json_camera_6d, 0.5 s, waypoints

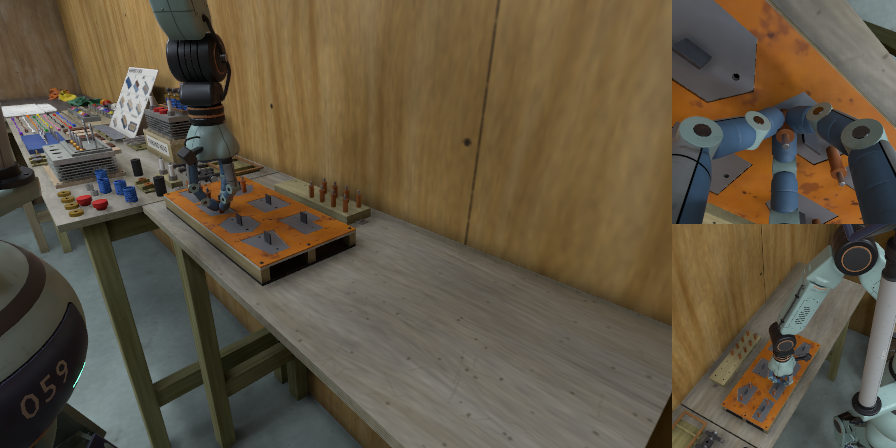R -217 -39 732, 2 90 43, -79 -25 56, 2, tips 0 -9 145, 8 5 146, -8 5 146. Base. Camera 289, -2 -91 -42
{"arm": {"position": [-0.217, -0.039, 0.732], "rotation": [-0.612, 0.349, -0.710, -0.791, -0.250, 0.559], "gripper": 0.002, "thumb": [0.000, -0.009, 0.145], "index": [0.008, 0.005, 0.146], "middle": [-0.008, 0.005, 0.146]}, "base": [0.000, 0.000, 0.000]}

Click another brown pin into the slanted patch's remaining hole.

{"arm": {"position": [-0.218, -0.039, 0.731], "rotation": [-0.612, 0.344, -0.712, -0.791, -0.248, 0.560], "gripper": 0.038, "thumb": [0.000, 0.018, 0.125], "index": [-0.027, -0.016, 0.111], "middle": [0.027, -0.016, 0.111]}, "base": [0.000, 0.000, 0.000]}
